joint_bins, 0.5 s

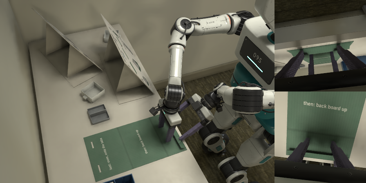R joints 98 4 -113 72 -79 69 -116, 518 5 14, 7 0 -100, 2 -100 0, 70. L joints 104 -5 -130 117 -137 81 -40, 459 4 24, 76 2 -64, -2 100 0, 109. Torso joints 307. Camera 851 598 1033, -22 -63 -74, -94 33 0

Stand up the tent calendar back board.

128 128 128 128 128 128 128 139 164 188 151 182 165 108 106 199 128
